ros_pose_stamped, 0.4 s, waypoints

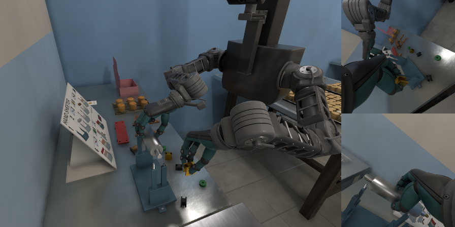R 687 50 227, 33 -9 -94, 91 -23 34, 37, tips 15 20 124, 23 72 126, 6 72 125, -10 43 56. L 664 229 213, 40 -10 -91, 25 97 0, 14, tips 14 -33 124, 24 -61 125, 6 -62 125, -10 -43 56. Base. Camera 949 498 588, -54 -69 -48, -80 61 3
right_pose: {position: {x: 0.6865, y: 0.0498, z: 0.2265}, orientation: {x: 0.777, y: 0.605, z: 0.106, w: 0.138}}
right_gripper: {position: 0.0372}
right_thumb: {thumb_x: 0.0147, thumb_y: 0.0197, thumb_z: 0.1243}
right_index: {index_x: 0.0230, index_y: 0.0718, index_z: 0.1256}
right_middle: {middle_x: 0.0061, middle_y: 0.0720, middle_z: 0.1253}
right_ring: {ring_x: -0.0099, ring_y: 0.0430, ring_z: 0.0556}
left_pose: {position: {x: 0.6636, y: 0.2294, z: 0.2134}, orientation: {x: 0.125, y: 0.969, z: -0.026, w: 0.210}}
left_gripper: {position: 0.0136}
left_thumb: {thumb_x: 0.0143, thumb_y: -0.0331, thumb_z: 0.1239}
left_index: {index_x: 0.0244, index_y: -0.0613, index_z: 0.1253}
left_middle: {middle_x: 0.0063, middle_y: -0.0620, middle_z: 0.1246}
left_ring: {ring_x: -0.0101, ring_y: -0.0430, ring_z: 0.0558}
base: {forward: 0.0000, left: 0.0000, turn_left: 0.000}

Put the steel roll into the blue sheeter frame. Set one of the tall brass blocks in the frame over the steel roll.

right_pose: {position: {x: 0.6858, y: 0.0527, z: 0.1870}, orientation: {x: 0.780, y: 0.603, z: 0.105, w: 0.135}}
right_gripper: {position: 0.0229}
right_thumb: {thumb_x: 0.0180, thumb_y: 0.0531, thumb_z: 0.1131}
right_index: {index_x: 0.0214, index_y: 0.0546, index_z: 0.1211}
right_middle: {middle_x: 0.0056, middle_y: 0.0566, middle_z: 0.1201}
right_ring: {ring_x: -0.0099, ring_y: 0.0426, ring_z: 0.0559}
left_pose: {position: {x: 0.6641, y: 0.2296, z: 0.2141}, orientation: {x: 0.131, y: 0.969, z: -0.027, w: 0.207}}
left_gripper: {position: 0.0000}
left_thumb: {thumb_x: 0.0173, thumb_y: -0.0596, thumb_z: 0.1129}
left_index: {index_x: 0.0212, index_y: -0.0484, index_z: 0.1203}
left_middle: {middle_x: 0.0050, middle_y: -0.0477, middle_z: 0.1184}
left_ring: {ring_x: -0.0101, ring_y: -0.0431, ring_z: 0.0558}
base: {forward: -0.0008, left: 0.0002, turn_left: 0.000}
